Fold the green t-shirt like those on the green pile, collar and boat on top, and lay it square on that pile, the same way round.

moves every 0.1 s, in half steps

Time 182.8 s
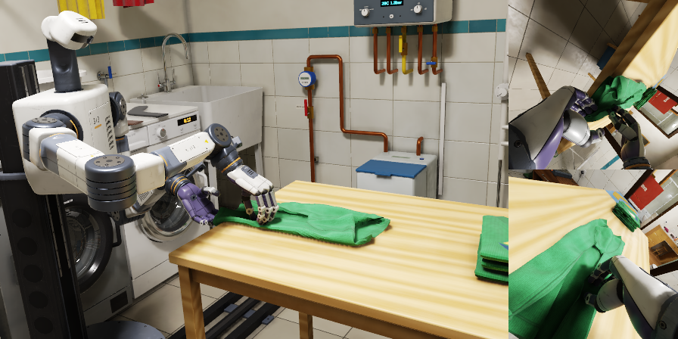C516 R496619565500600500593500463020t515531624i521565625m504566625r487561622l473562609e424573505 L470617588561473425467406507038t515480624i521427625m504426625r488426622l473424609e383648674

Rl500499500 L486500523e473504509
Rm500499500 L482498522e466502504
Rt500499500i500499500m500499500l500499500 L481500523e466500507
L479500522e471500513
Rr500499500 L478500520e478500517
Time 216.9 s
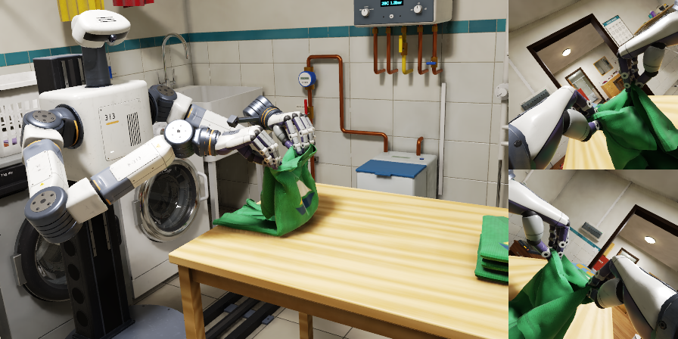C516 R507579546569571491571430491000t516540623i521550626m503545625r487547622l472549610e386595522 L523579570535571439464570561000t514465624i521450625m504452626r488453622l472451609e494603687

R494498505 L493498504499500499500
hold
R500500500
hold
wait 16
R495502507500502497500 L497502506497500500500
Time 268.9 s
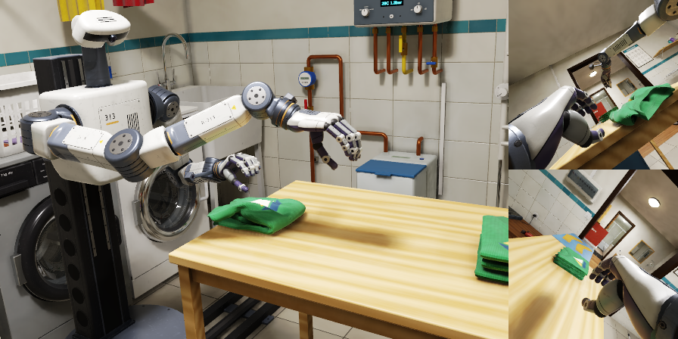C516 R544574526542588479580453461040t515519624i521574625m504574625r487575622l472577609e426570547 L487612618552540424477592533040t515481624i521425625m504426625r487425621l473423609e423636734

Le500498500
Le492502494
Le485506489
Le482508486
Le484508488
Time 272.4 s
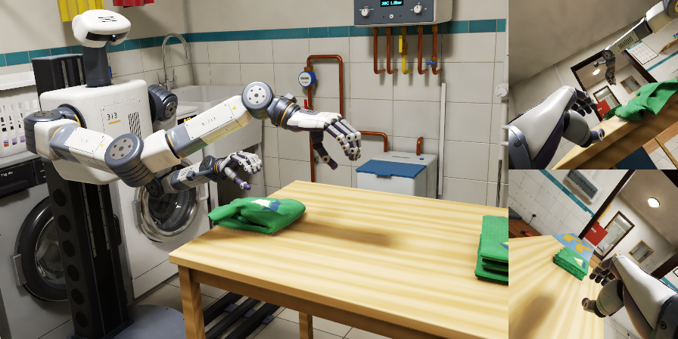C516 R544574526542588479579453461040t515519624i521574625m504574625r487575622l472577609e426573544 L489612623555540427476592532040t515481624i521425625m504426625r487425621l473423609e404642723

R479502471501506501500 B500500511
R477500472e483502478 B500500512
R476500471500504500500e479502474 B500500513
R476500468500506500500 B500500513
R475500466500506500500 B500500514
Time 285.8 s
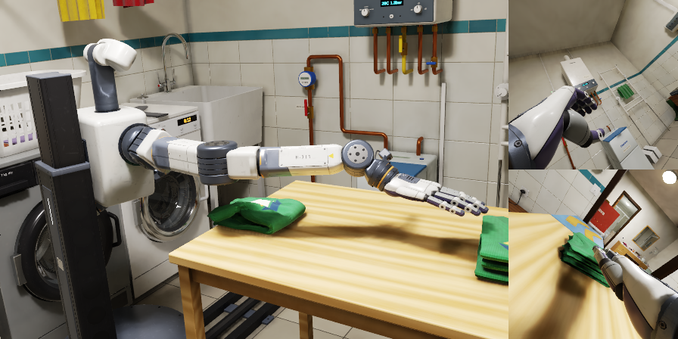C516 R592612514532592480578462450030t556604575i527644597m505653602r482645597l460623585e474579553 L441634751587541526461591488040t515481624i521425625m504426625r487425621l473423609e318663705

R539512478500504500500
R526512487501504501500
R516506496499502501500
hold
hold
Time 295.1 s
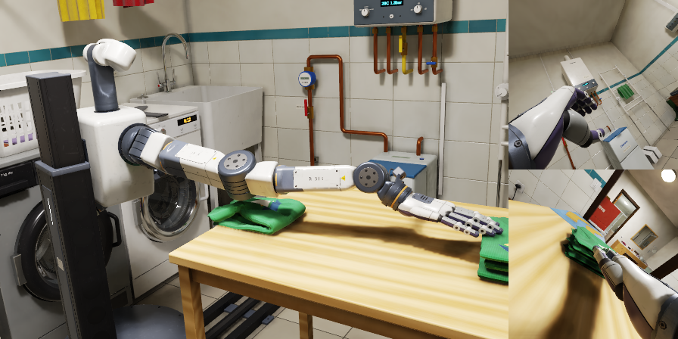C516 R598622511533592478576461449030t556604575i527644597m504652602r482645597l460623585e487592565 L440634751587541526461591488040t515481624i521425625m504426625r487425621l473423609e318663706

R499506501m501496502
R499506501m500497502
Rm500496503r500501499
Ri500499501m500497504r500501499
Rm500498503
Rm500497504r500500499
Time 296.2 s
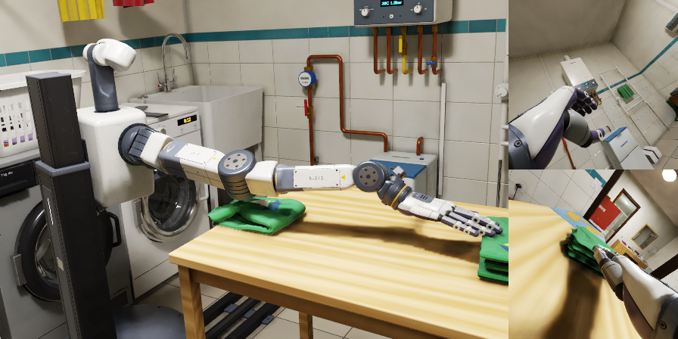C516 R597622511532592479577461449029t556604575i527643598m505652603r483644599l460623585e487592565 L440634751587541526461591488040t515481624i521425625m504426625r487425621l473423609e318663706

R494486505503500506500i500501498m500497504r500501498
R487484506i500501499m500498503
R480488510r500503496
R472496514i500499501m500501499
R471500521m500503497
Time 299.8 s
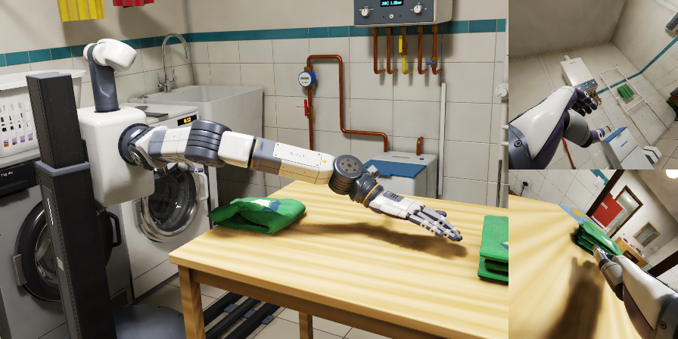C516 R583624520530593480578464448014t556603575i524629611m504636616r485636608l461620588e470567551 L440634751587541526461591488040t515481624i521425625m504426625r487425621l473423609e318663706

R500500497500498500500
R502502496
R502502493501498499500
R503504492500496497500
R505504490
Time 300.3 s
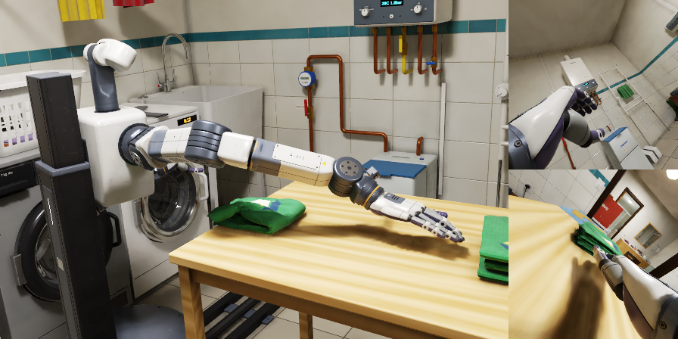C516 R584624519531593481579463450014t556603575i524629611m504636616r484635608l461620588e470568551 L440634751587541526461591488040t515481624i521425625m504426625r487425621l473423609e318663706

R505506490499496499500
R506504489500496500500
R506502489500496500500
R509500492
R510500493499498499500
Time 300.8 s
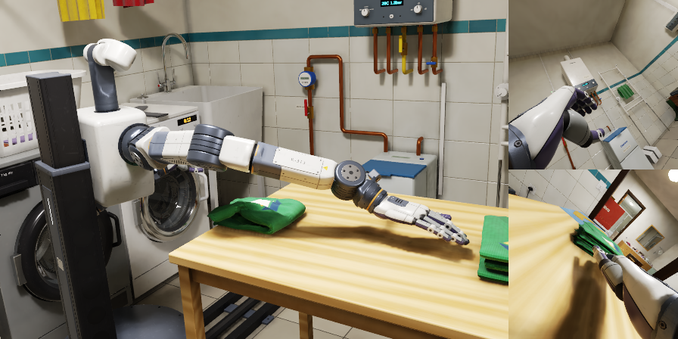C516 R586625517532593481580463452014t556603575i524629611m504636616r484635608l461620588e471570551 L440634751587541526461591488040t515481624i521425625m504426625r487425621l473423609e318663706

R510502493
R510500493
R510500493
R512500495
R512500495
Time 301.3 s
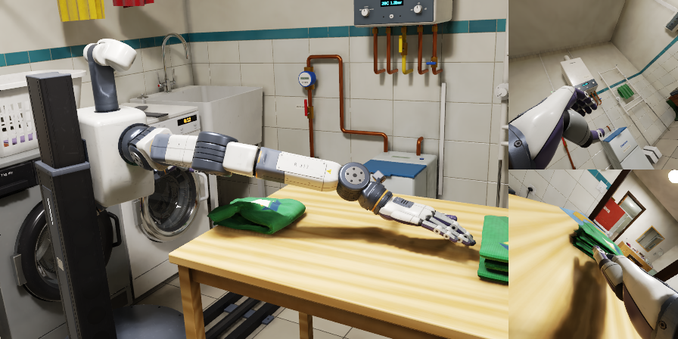C516 R588625515533593481580462453014t556603575i524629611m504636616r484635608l461620588e473574552 L440634751587541526461591488040t515481624i521425625m504426625r487425621l473423609e318663706

R512500492
R510500493
R512500495
R512500495
R512498495
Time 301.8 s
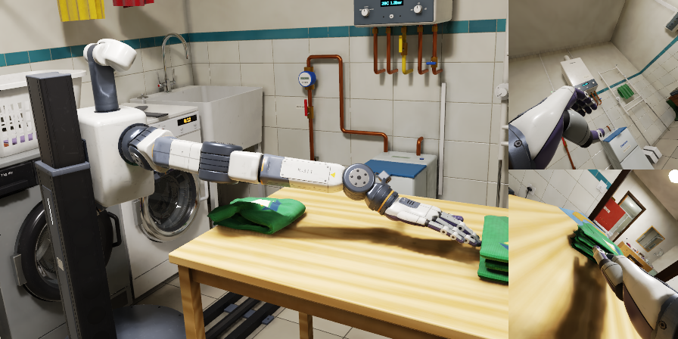C516 R591625514533593481580462453014t556603575i524629611m504636616r484635608l461620588e476580554 L440634751587541526461591488040t515481624i521425625m504426625r487425621l473423609e318663706

R512500495m500500499
R513500496m499501499
R513500496m499502498
R512500495m499503498
R510500496m500503498
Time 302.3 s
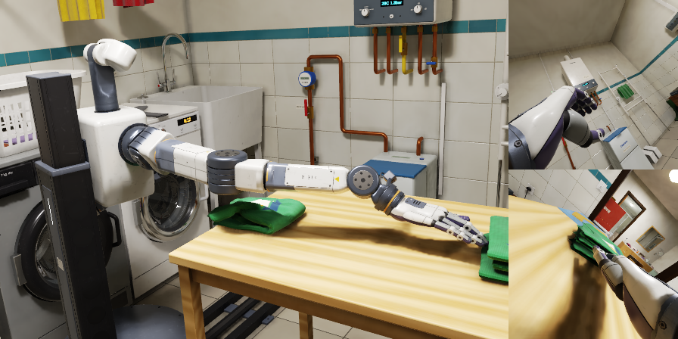C516 R594625512532593481580462453014t556603575i524629611m503637615r484635608l461620588e479586556 L440634751587541526461591488040t515481624i521425625m504426625r487425621l473423609e318663706

R507500499
R506500500m502502499
Rm502500501
Rm502498502
Rm501496503
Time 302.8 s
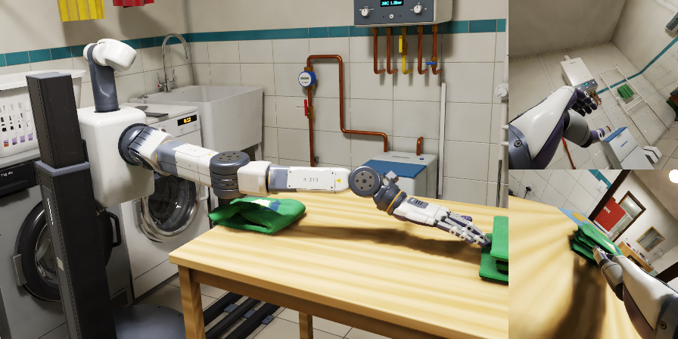C516 R595625512533593481580462453014t556603575i524629611m505637616r484635608l461620588e481589558 L440634751587541526461591488040t515481624i521425625m504426625r487425621l473423609e318663706

hold
Rm499500500
Rm499501499
R501500499
hold
R503500497
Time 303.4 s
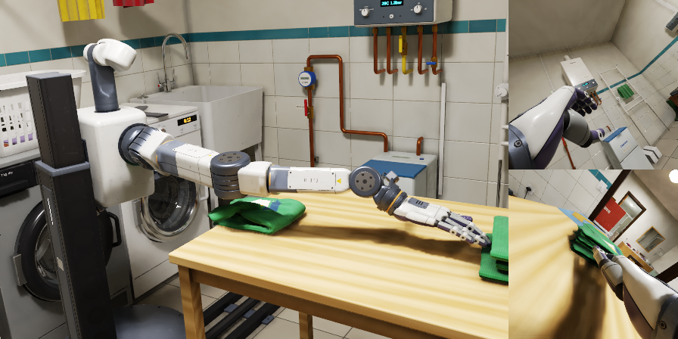C516 R595625512533593481580462453014t556603575i524629611m505636616r484635608l461620588e481589559 L440634751587541526461591488040t515481624i521425625m504426625r487425621l473423609e318663706

R504500496
R507500496
R509502498m499502499
Rm499502498
R503504500m499503497
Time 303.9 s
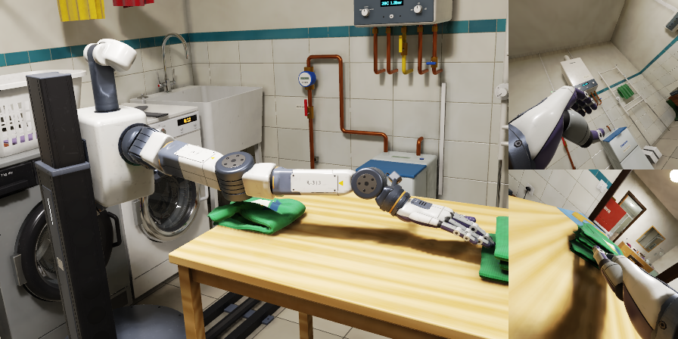C516 R596625512533593481580462453014t556603575i524629611m504637616r484635608l461620588e484591562 L441634751587541526461591488040t515481624i521425625m504426625r487425621l473423609e318663706

R499504499
hold
R497502500m501500500
Rm501498502
Rm501497503
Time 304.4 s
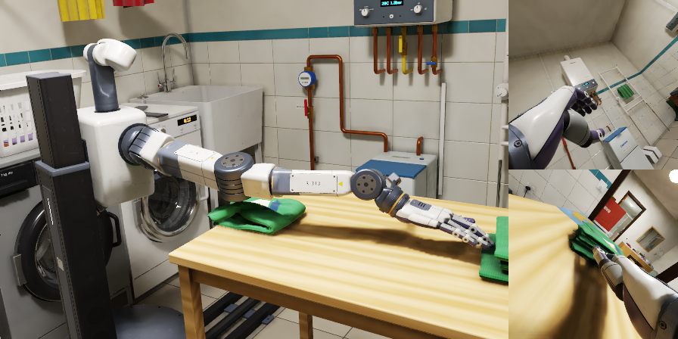C516 R596626511533593481580462453015t556603575i524629611m504638615r484635608l461620588e484591561 L440634751587541526461591488040t515481624i521425625m504426625r487425621l473423609e318663706

Rm500499502
hold
Rm500500499
hold
R500504500
R500506500
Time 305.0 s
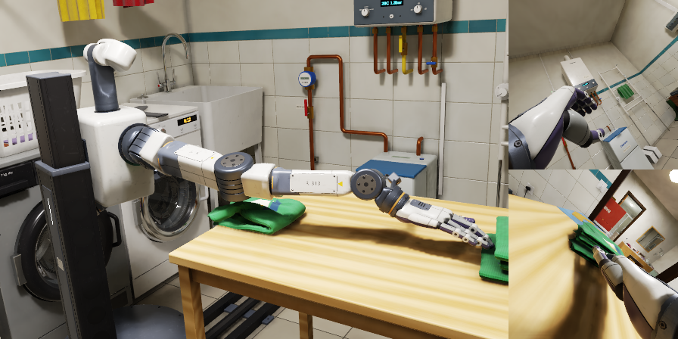C516 R596626512533593481580462453014t556603575i524629611m504636616r484635608l461620588e484591561 L440634751587541526461591488040t515481624i521425625m504426625r487425621l473423609e318663706

R500508500
R500510500m500500501
R500512500
R500512500m499498502
Ri499498502m499496503
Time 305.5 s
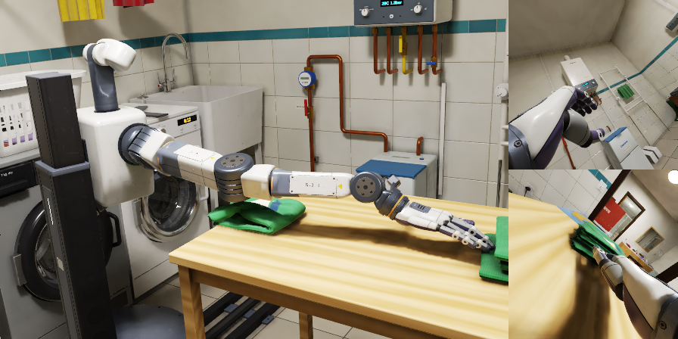C516 R596627512533592481579461453016t556603575i524630610m504638615r484635608l461620588e484592561 L440634751587541526461591488040t515481624i521425625m504426625r487425621l473423609e318663706

Ri499495504m499495504
R500510500m499493505
R500512500m500492505
Rm500492504
R499514501i500499500m500493503
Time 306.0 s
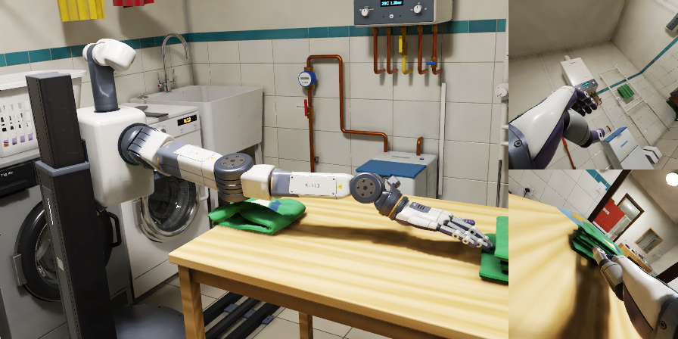C516 R596627511535592480579460454014t556603575i524628612m504636616r484635608l461620588e484592561 L440634751587541526461591488040t515481624i521425625m504426625r487425621l473423609e318663706

Ri501503498
Ri501503497m501494503
R499512501
Ri501500500m501493505
Ri500499501m500493506
Ri499498502m500494506
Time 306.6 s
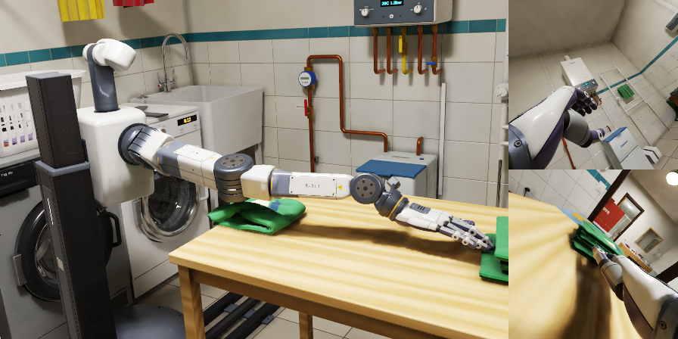C516 R596627511534592480579460453016t556603575i525631610m504638615r484635608l461620588e483592561 L440634751587541526461591488040t515481624i521425625m504426625r487425621l473423609e318663706

Rm499493506
Rm499492506
R499514501m499491505
R496514501m499493503
R491514502m500496502
R488514505i500498501m500495502
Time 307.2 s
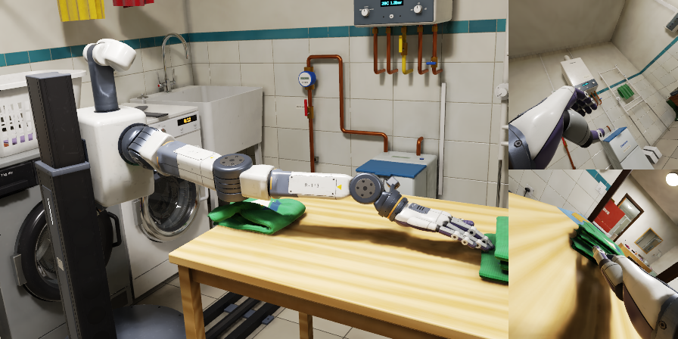C516 R596628512535592480579460454016t556603575i524630610m504638615r484635608l461620588e482591560 L440634751587541526461591488040t515481624i521425625m504426625r487425621l473423609e318663706

R487510506i500496503m500492504
R485510508i500493505m500490506
R484510506i500491506m500487508
R484512506i500490507m500488508
R485514508i500490507
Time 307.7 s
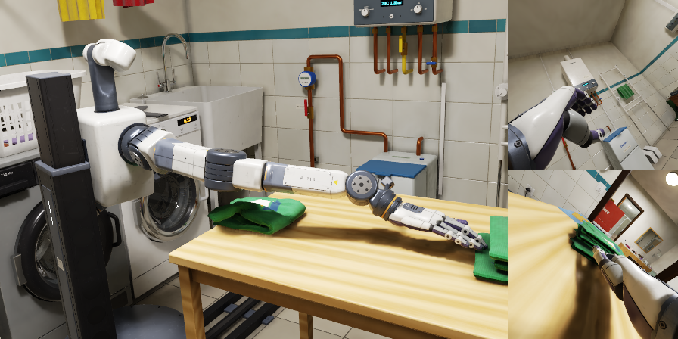C516 R593627513534592480579460454015t556603575i524629611m505637615r484635608l461620588e478584555 L440634751587541526461591488040t515481624i521425625m504426625r487425621l473423609e318663706

R487516509m499490507
R485516508i499492506m499490507
R484516509m498489507
R484516509i499497502m498488507
R484516509i499504497m498490505
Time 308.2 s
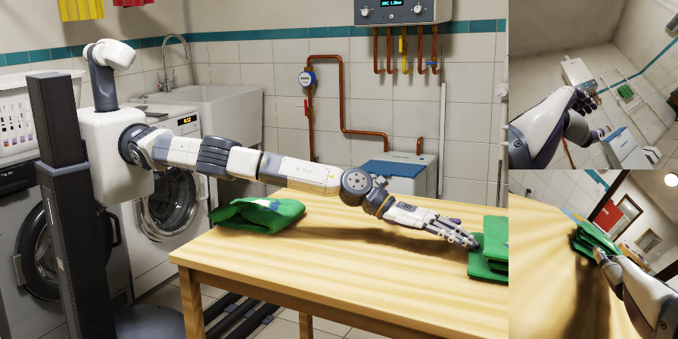C516 R590627514535592480579460454013t556603575i523627613m504636616r484635608l461620588e475577553 L440634751587541526461591488040t515481624i521425625m504426625r487425621l473423609e318663706

R485518508i500506496m499492504
R485516508i501505496m500493504
R484512509i502505495m501491505
R483510508i503505495m501488507
R484510506i501500500m501485509
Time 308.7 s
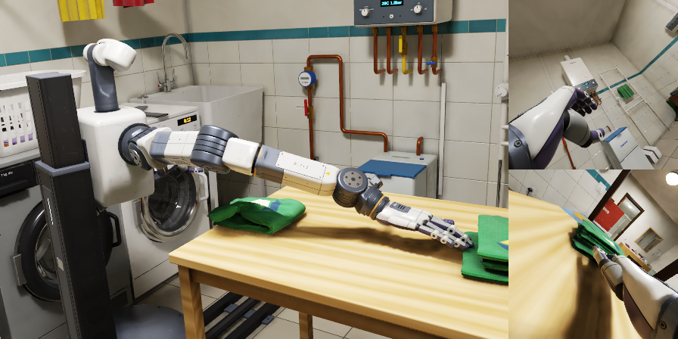C516 R587628515534592480579461454018t556603575i525634608m504639613r484635608l461620588e473571552 L440634751587541526461591488040t515481624i521425625m504426625r487425621l473423609e318663706

R485512508i500498501
R485514508i499497502
R484514509m499485508
R485514508i499503498m499485508
R488516508i499505495m498486508
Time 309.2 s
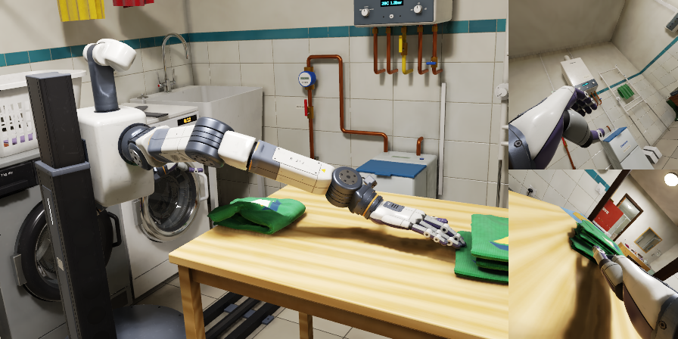C516 R584627517534592480579460454015t556603575i524630610m505637615r484635608l461620588e471567552 L440634751587541526461591488040t515481624i521425625m504426625r487425621l473423609e318663706

Ri499505495
R493514504m498488508
R493514504i501500500
hold
Ri502501499m499485509
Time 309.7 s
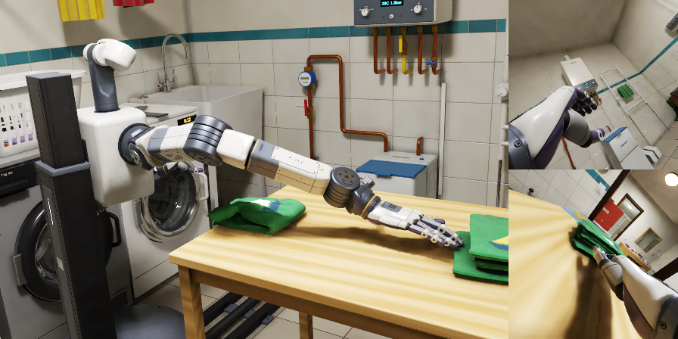C516 R583628517534592480579460454018t556603575i524632609m504640614r484635608l461620588e470566552 L440634751587541526461591488040t515481624i521425625m504426625r487425621l473423609e318663706

Ri502503498m500485509
hold
R496514504504500504500
R494514505i501501499
R490514507
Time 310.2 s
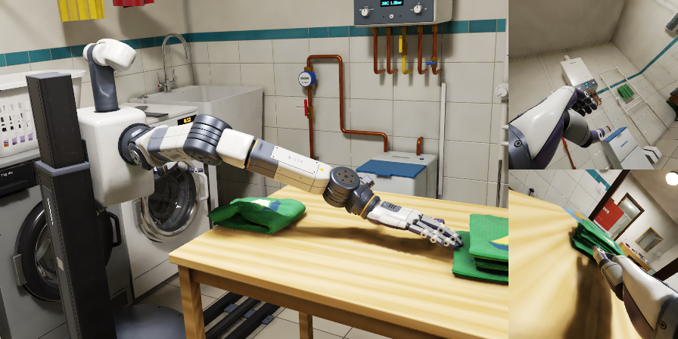C516 R582628517534592480579461454019t556603575i526635607m504640614r484635608l461620588e470566552 L440634751587541526461591488040t515481624i521425625m504426625r487425621l473423609e318663706

R485514508m500485509
R481514509503500506500
R478514509
R477512510
R477514510504500504500m499485509
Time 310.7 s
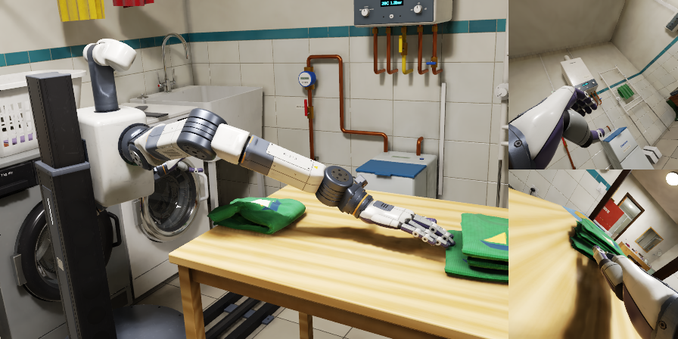C516 R578628519533592480580461454019t556603575i526635606m504640614r484635608l461620588e467562551 L440634751587541526461591488040t515481624i521425625m504426625r487425621l473423609e318663706

R477514510505498506500
R477514510m498485509
R475512512m498485509
R475514512503500506500
R477514510
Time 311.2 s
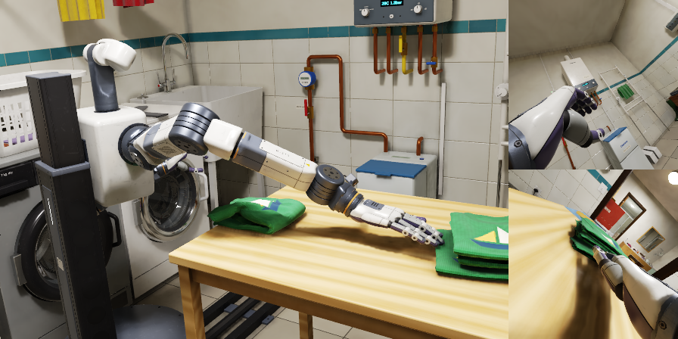C516 R573627521533593481581462455019t556603575i526635606m503640613r484635608l461620588e463558550 L440634751587541526461591488040t515481624i521425625m504426625r487425621l473423609e318663706

R477514510504500507500m501485509
R477512510m502485509
R475514512m502485509
R475514512504498504500m502485509
R477512510505498506500
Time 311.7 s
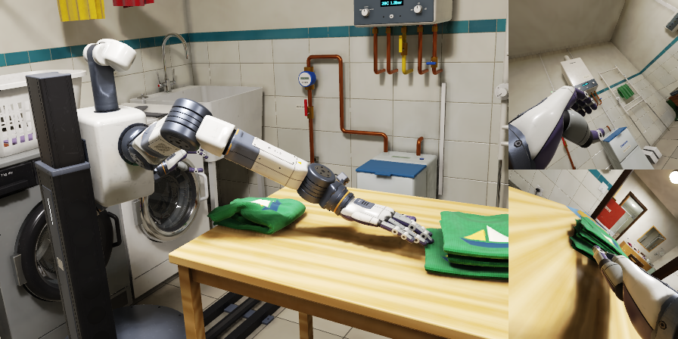C516 R568627523532593482581463455019t556603575i526635606m505640613r484635608l461620588e459555548 L440634751587541526461591488040t515481624i521425625m504426625r487425621l473423609e318663706

R477512510m500485509
R478514512m498485509
R478514512m497485509
R477512510504498507500m496485509
R476512509
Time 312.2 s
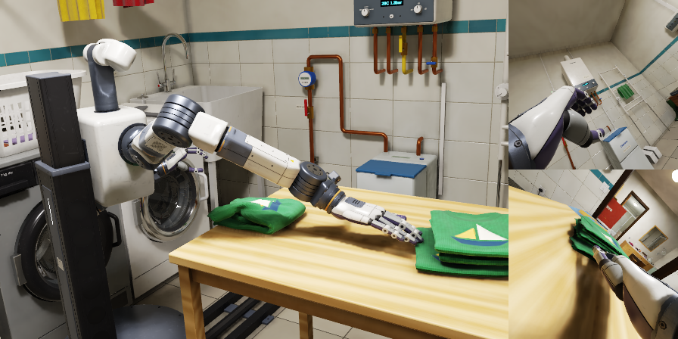C516 R563627525531594483582465456019t556603575i526635606m503640613r484635608l461620588e455553548 L440634751587541526461591488040t515481624i521425625m504426625r487425621l473423609e318663706

R476512509m497485509
R477512510m499485509
R476512509m501486509
R477512510505500506500m503486509
R477512510m505486509
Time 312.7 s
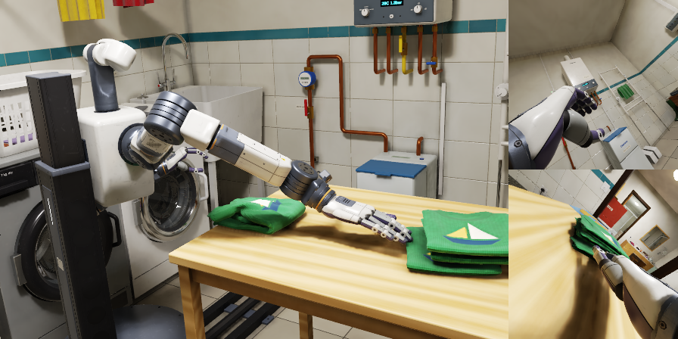C516 R558627527530594484583466455019t556603575i526635606m504641613r484635608l461620588e451551547 L440634751587541526461591488040t515481624i521425625m504426625r487425621l473423609e318663706

R477510510m505485509
R477510510503498506500m504485509
R477510510504498507500m501486509
R477512510m497486509
R478512512m494485509
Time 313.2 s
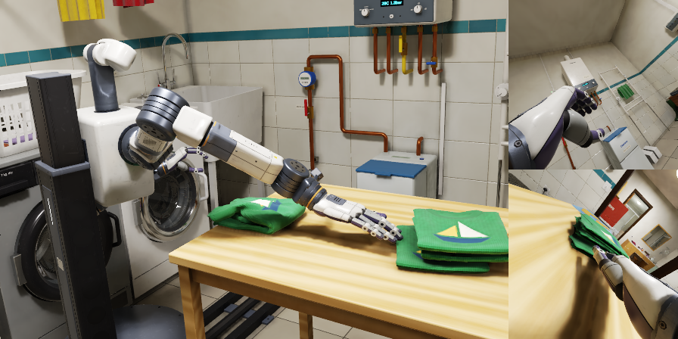C516 R553626529529595485584467456020t556603575i526635606m506641613r484635608l461620588e447548546 L440634751587541526461591488040t515481624i521425625m504426625r487425621l473423609e318663706

R478510509m492485509
R477510507503498506500m492485509
R476510509
R476510509505500506500m498485509
R478510509505500506500m504486509
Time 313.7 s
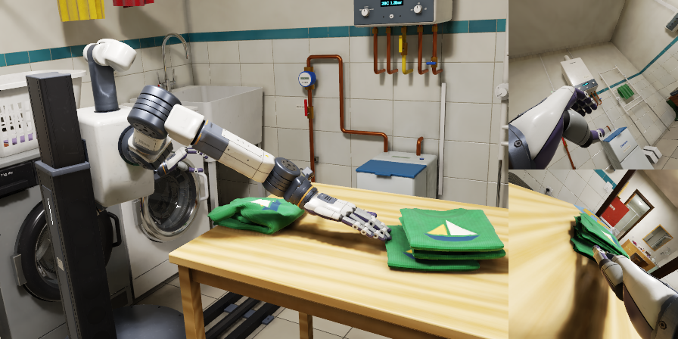C516 R547626531528595485584468457019t556603575i526635606m499640613r484635608l461620588e442546546 L440634751587541526461591488040t515481624i521425625m504426625r487425621l473423609e318663706

R478510509m509486509
R477510510m511485509
R477510510505500506500m511485509
R478510512
R478510512504498507500m501485509
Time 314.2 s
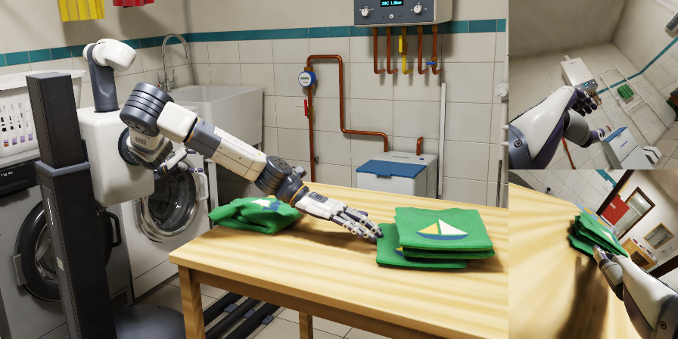C516 R542626533527595487585470456019t556603575i526635606m512640613r484635608l461620588e438545546 L440634751587541526461591488040t515481624i521425625m504426625r487425621l473423609e318663706

R478510512m494486509
R477510510m489486509
R478510509503498506500m489485509
R477510507m490485509
R476508506m491485509
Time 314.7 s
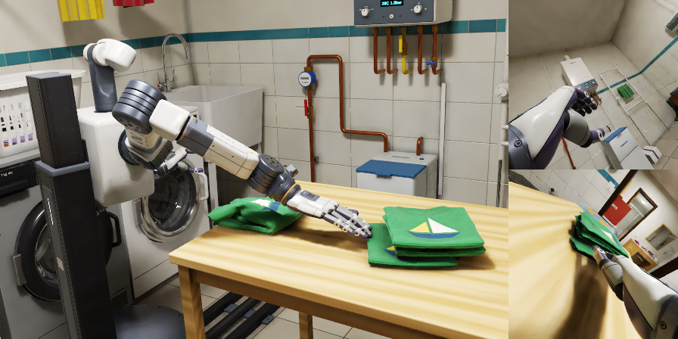C516 R538625535526596487586471458019t556603575i526635606m499640614r484635608l461620588e434543546 L440634751587541526461591488040t515481624i521425625m504426625r487425621l473423609e318663706

R476510509505500506500m496485509
R477508507m503486509
R477510507m509486509
R477510510m511486509
R480510510504498507500m511485509
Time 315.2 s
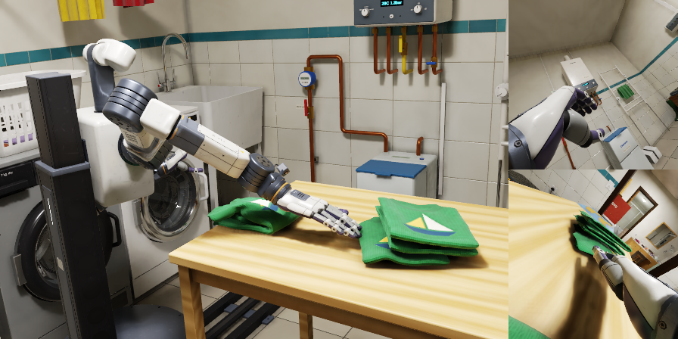C516 R532625536526596488586471457018t556603575i526635606m504637616r484635608l461620588e429542546 L440634751587541526461591488040t515481624i521425625m504426625r487425621l473423609e318663706

R484508509m510486508
R488508508m505494503
R491502505m497507496
R493502501m491512493
Rm493509494
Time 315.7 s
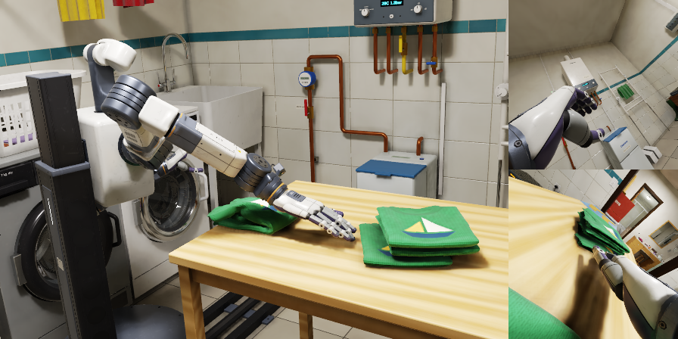C516 R529627538523597489587475458017t556603575i526635606m505635617r484635608l461620588e429540547 L440634751587541526461591488040t515481624i521425625m504426625r487425621l473423609e318663705

Rm497503497
hold
R500498500m501500500
R500498500
R499490501
R497480503
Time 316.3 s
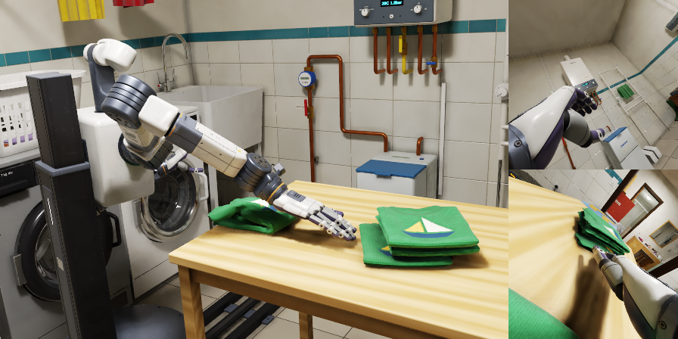C516 R529626538523597489587475458017t556603575i526635606m504637615r484635608l461620588e428539547 L441634751587541526461591488040t515481624i521425625m504426625r487425621l473423609e318663706

R494464503
R496452504
R499442501501508501500
R503438500503516503500
R512438495503524503500
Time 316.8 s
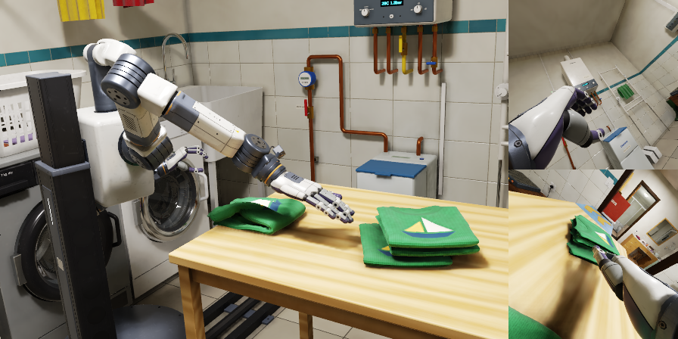C516 R529614538521597489585476453017t556603575i526635606m504637615r484635608l461620588e429527556 L440634751587541526461591488040t515481624i521425625m504426625r487425621l473423609e318663705

R519440491503528503500e525456548
R523442487503530503500e519480523
R526446484504530504500e513500502
R529452481504530504500e517512489
R530462483504530504500e525522483
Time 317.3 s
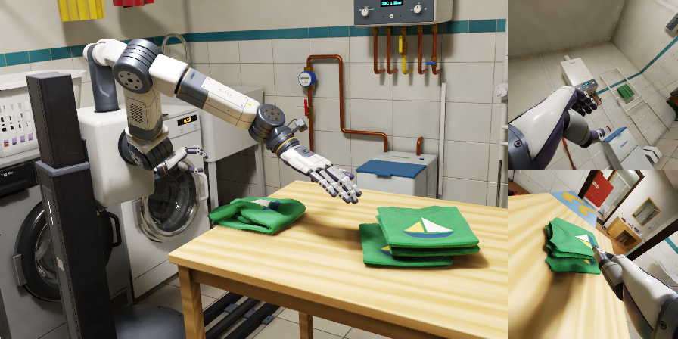C516 R534600535515598487571480433017t556603575i526635606m504637615r484635608l461620588e434522562 L440634751587541526461591488040t515481624i521425625m504426625r487425621l473423609e318663706

R530472483503530503500e532526482
R529482484503530503500e538530482
R526492487504530504500e539532481
R526498487507530505500e542534481
R526500487508530503500e546528491
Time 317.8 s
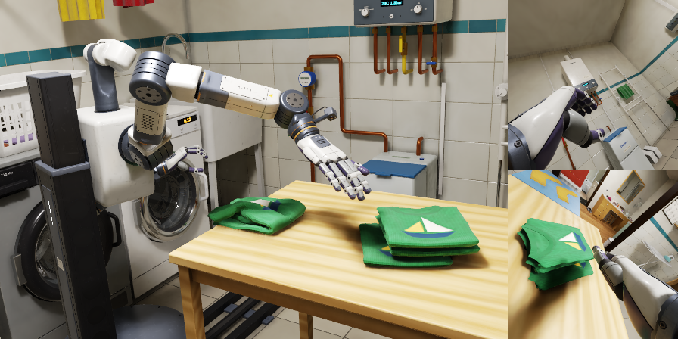C516 R541596531508599488552485416017t556603575i526635606m504637615r484635608l461620588e443530557 L440634751587541526461591488040t515481624i521425625m504426625r487425621l473423609e318662706

R526500487507528502500
R526500487506528503500
R526500487506530503500
R526500487508530503500
R526500487508528503500
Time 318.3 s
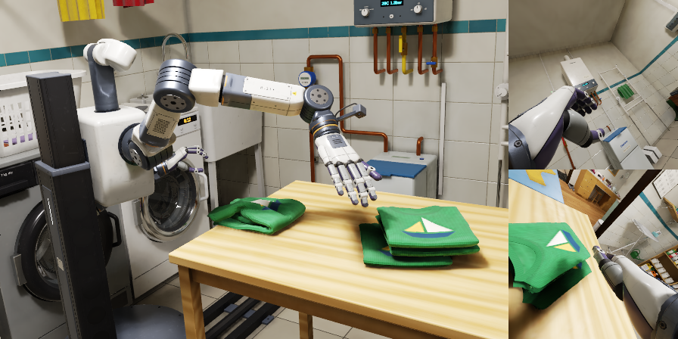C516 R547596528503600493529493405017t556603575i526635606m504637615r484635608l461620588e455535559 L441634751587541526461591488040t515481624i521425625m504426625r487425621l473423609e318663706

R526500487507528502500
R526500490507528502500
R523500490507526502500
R519500491506520503500
R513500494504514502500
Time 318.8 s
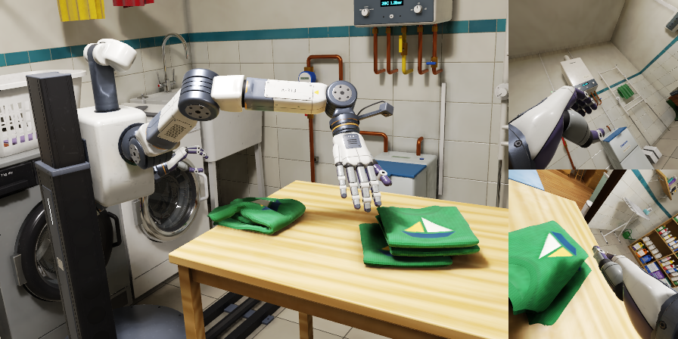C516 R553596526500600499507499400017t556603575i526635606m504637615r484635608l461620588e468541562 L441634751587541526461591488040t515481624i521425625m504426625r487425621l473423609e318663706

R507500496503510500500
hold
hold
hold
Rt503499501i500499501m500499501
Rt518481511i498492506m500495503r501499501l501500501
